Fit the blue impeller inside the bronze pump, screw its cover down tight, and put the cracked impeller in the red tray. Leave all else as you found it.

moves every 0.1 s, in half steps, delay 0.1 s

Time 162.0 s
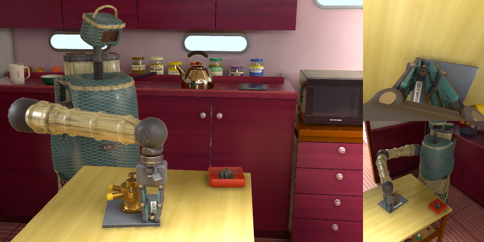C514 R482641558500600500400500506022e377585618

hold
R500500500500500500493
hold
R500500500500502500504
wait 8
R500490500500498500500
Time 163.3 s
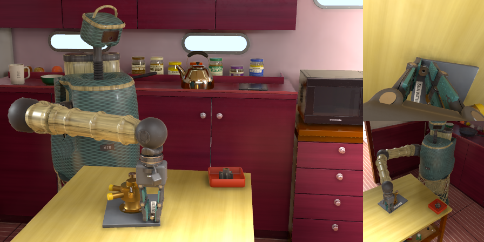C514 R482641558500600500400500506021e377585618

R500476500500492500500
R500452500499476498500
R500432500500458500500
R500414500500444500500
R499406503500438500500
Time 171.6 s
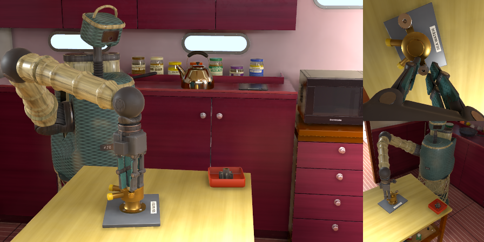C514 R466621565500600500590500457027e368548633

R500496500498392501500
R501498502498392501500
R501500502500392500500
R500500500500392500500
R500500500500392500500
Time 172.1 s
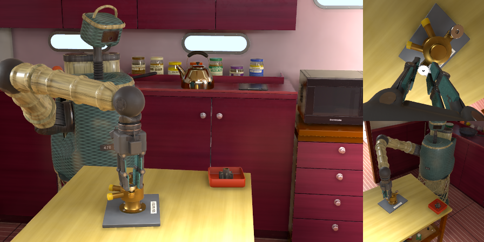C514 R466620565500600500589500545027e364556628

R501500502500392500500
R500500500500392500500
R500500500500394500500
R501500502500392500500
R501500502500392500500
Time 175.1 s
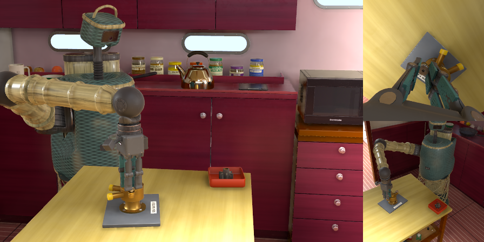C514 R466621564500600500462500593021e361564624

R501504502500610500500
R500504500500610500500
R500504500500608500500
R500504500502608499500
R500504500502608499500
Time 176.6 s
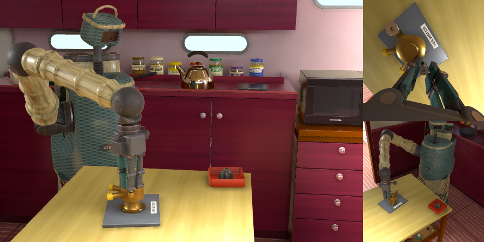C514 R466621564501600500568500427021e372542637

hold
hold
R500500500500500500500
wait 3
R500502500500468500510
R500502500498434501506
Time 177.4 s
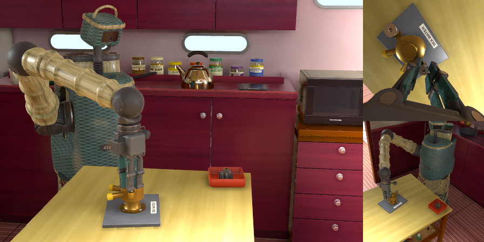C514 R466621564501600500565500424021e372542638

R500500500498410501500
R498498501500396500500
R500496500500390500500
R500496500500388500500
R501498502500390500500
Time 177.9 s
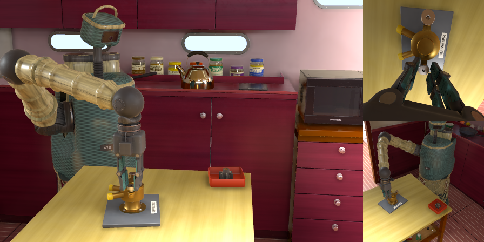C514 R466621564500600500600500496027e367549632

R501498502500390500500
R500500500500392500500
R500500500500394500500
R500502500500394500500e492522488
R500500500500394500500
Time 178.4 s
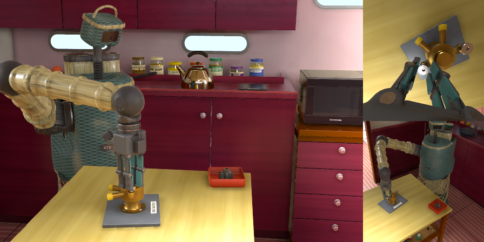C514 R466620565500600500556500583027e363557627

R501498502500392500500
R500500500500392500500
R500502500500394500500
R500500500500394500500
R501500502500394500500
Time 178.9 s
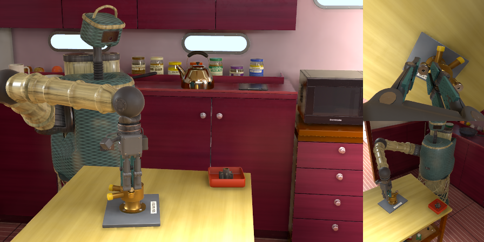C514 R466620564500600500461500592027e361564624

R501500502500394500500
R500500500500392500500
R500502500500392500500
R500502500500394500500
R501504502500394500500
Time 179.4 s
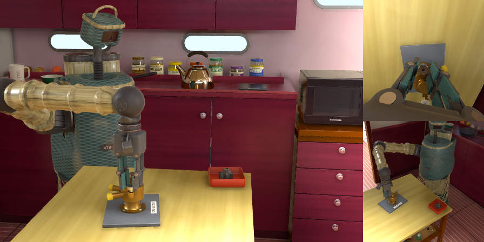C514 R466620564500600500401500517027e360570621

R501506502500392500500
R501504502500398500500
R500502500500410500500
R500500500500440500487
R498500501500498500500
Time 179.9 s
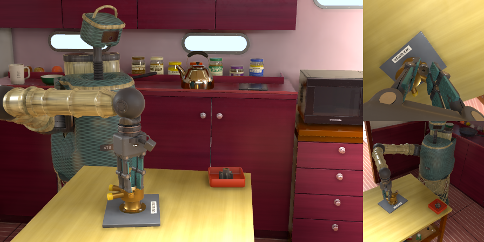C514 R467621564500600500428500431028e360576619

R499498503499552498500e499472510
R501498502500588500500e505450518
R499498503501604502500
R499498503501608502492
R499498503500608500500
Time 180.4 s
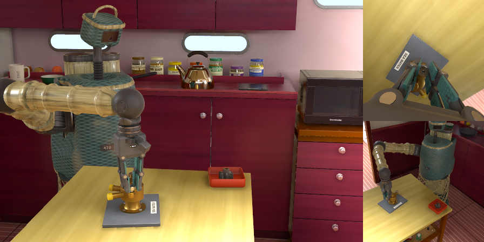C514 R466622564501600500408501460021e360569622

R499498503500608500500
R501498502501608502500
R501498502501610502500
R501498502500608500500
R501498502500608500500e510468515
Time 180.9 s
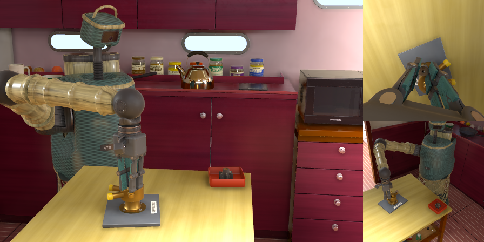C514 R466622564500600500417500555021e361563624

R501496502500608500500
R501496502500608500500
R501496502500606500500
R500496500500606500500
R500496500500600500500e509482511
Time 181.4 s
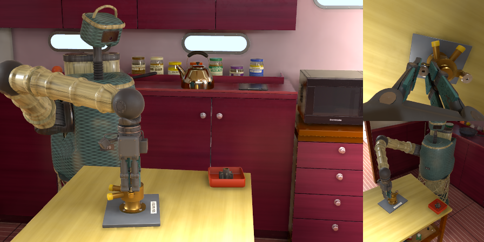C514 R466622564500600500511500599021e364556628

R500496500500594500500
R500496500500596500500
R500496500500604500500
R500496500500608500500
R500496500500610500500
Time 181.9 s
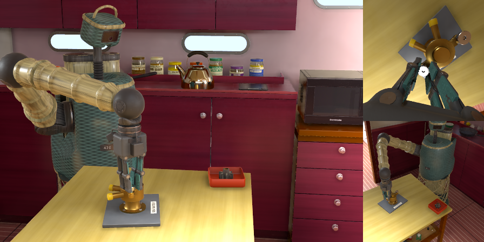C514 R466622565500600500586500550021e367550632

R500496500500612500500e527466526
R500496500500614500500
R500496500500610500500
R500496500500594500500
R500496500500572500500
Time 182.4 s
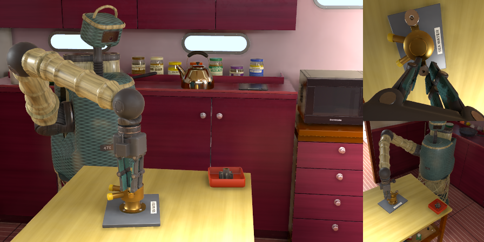C514 R466622564500600500587500452021e373542638

R500496500500540500500
hold
hold
R500496500500494500510
R500496500498470501506
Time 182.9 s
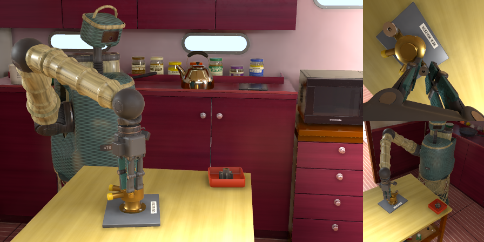C514 R466622564501600500566500425021e375539640

R500496500498440501500e489510491
R500494500500414500500
R500492500500398500500
R500490500500390500500
R501494502500388500500
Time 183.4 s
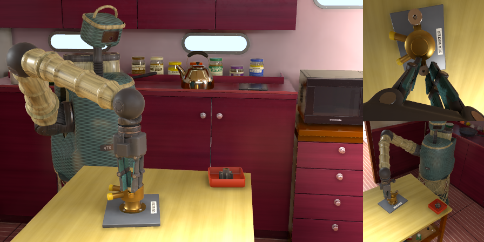C514 R466621564500600500597500475027e371544636

R500500500500388500500
R500500500500390500500e482528481
R498500501500390500500
R501500502500388500500
R501502502500390500500
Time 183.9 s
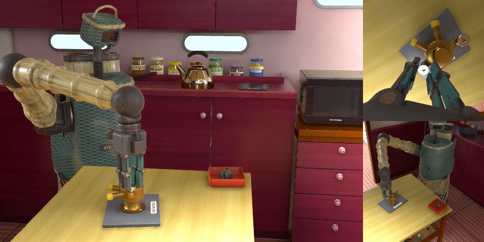C514 R466620564500600500571500571027e366552631

R500500500500392500500
R501500502500394500500
R501500502500394500500
R500502500500394500500
R500500500500394500500
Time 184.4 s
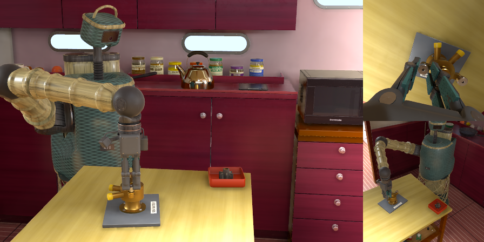C514 R466620565500600500478500598027e362560626

R501500502500394500500e496518491
R501498502500394500500
R500500500498394501500
R500504500500394500500
R500504500500396500500
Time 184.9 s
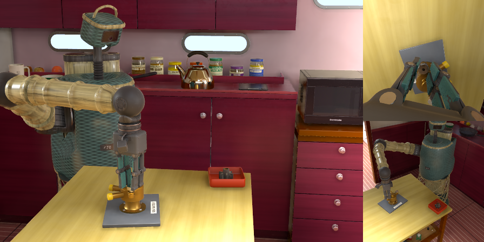C514 R466620565500600500406500535027e361566623

R501504502500394500500
R500504500500394500500
R500504500500400500500
R500502500498414501500
R501498502500450500487
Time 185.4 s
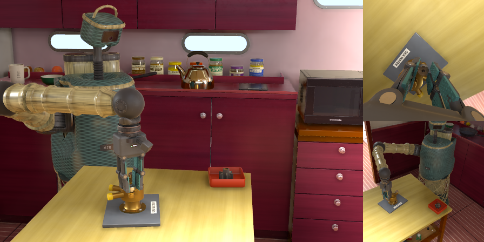C514 R466622564500600500418500443027e359573620

R501500502500510500500
R501500502500562500500
R501500502500592500500
R501500502500604500500
R500500500500606500493
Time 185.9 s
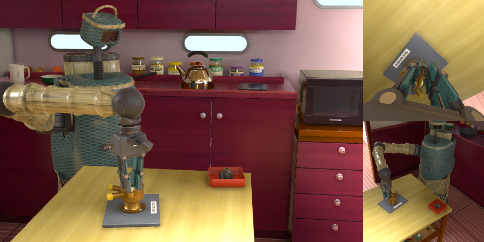C514 R466621564500600500409500459021e360572621

R500500500501606502500
R500500500500606500500
R500500500500606500500
R500500500500606500504
R500500500500606500500e507470514
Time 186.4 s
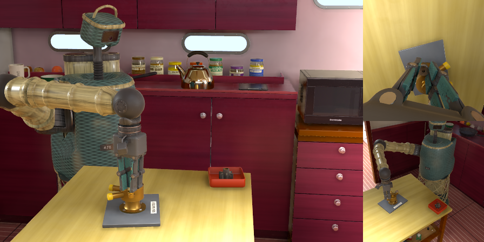C514 R466622564500600500415500553021e361566623

R500500500500606500500
R500500500500606500500
R500500500500606500500
R500500500500606500500
R500500500500606500500
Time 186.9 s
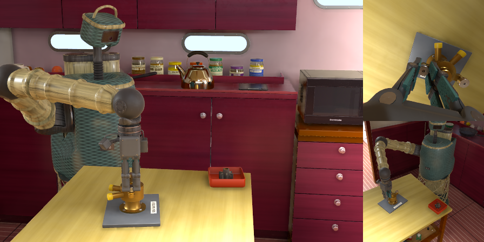C514 R466622564500600500498500600021e363559626

R500500500500608500500
R500498500500610500500e518466519
R500498500501610502500
R500498500501610502500
R500498500500612500500
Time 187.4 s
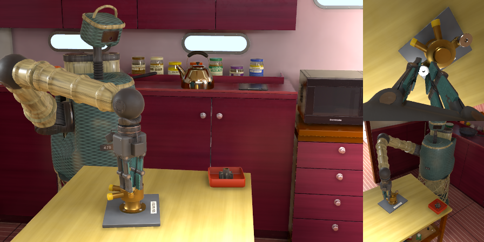C514 R466622564500600500583500555021e366551631

R500498500500612500500
R500498500500610500500e525464527
R500498500500610500500
R501498502498598501500
R500498500499580503500
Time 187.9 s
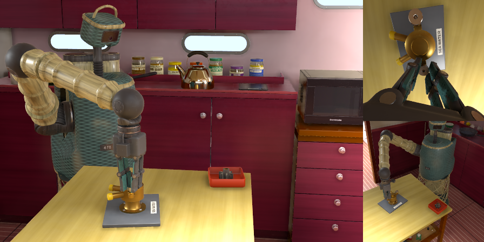C514 R466622564501600500590499457021e372543637

R500498500501550502500
R500498500500520500500
hold
hold
R500498500500470500510
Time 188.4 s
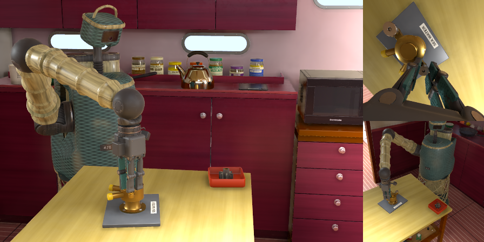C514 R466622564500600500566500425021e375540640

R500498500500438500506
R500498500500412500500
R499496503498396501500
R500496500498390501500e478526481
R500496500500390500500
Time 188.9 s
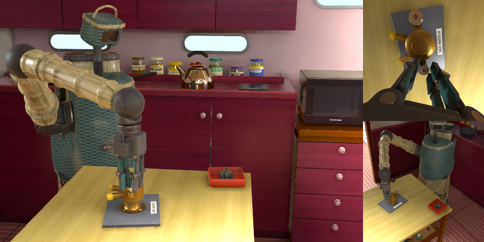C514 R466621564500600500594500466027e371544636

R501496502500388500500
R500498500500388500500
R500500500500390500500
R501502502500390500500
R501502502500390500500
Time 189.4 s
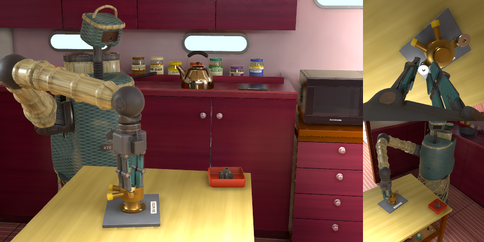C514 R466620564500600500571500571027e365553630

R500500500500392500500e491524487
R500500500500394500500
R501500502500394500500
R500500500500394500500
R500500500500394500500
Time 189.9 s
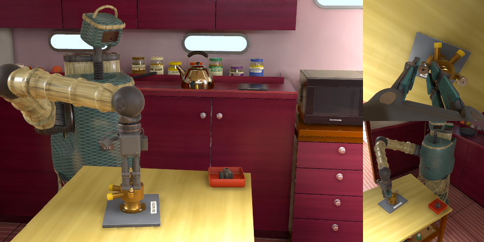C514 R467620565500600500488500599027e362560626

R501500502500394500500
R501500502498394501500
R500500500498394501500
R500502500500394500500
R500504500501394502500
